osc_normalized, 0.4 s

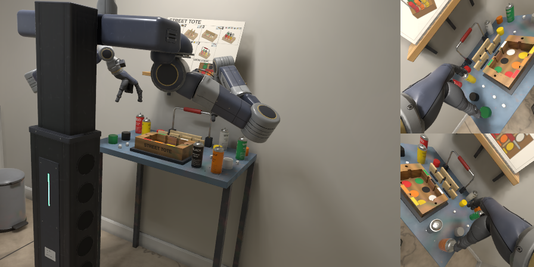R 426 -218 226, 0 -1 -100, 93 38 0, 96, tips 15 -12 123, 23 106 124, 6 106 125, -10 40 66, -21 39 60. L 426 223 225, 0 0 -100, -93 37 0, 96, tips 15 12 123, 23 -106 124, 6 -106 125, -10 -40 67, -21 -39 60. Base. Camera -699 -689 460, 88 41 -25, 45 -89 11

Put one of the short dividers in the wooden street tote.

[0.000, 0.000, 0.000, 0.000, 0.000, 0.000, -1.00, 0.000, 0.000, 0.000, 0.000, 0.000, 0.000, 0.000, 0.000, 0.000, 0.000, 0.000, 0.000, 0.000, 0.000, 0.000, 0.000, 0.000, 0.000, 0.000, 0.000, 0.000, -1.00, 0.000, 0.000, 0.000, 0.000, 0.000, 0.000, 0.000, 0.000, 0.000, 0.000, 0.000, 0.000, 0.000, 0.000, 0.000, 0.097, 0.188, 0.030]
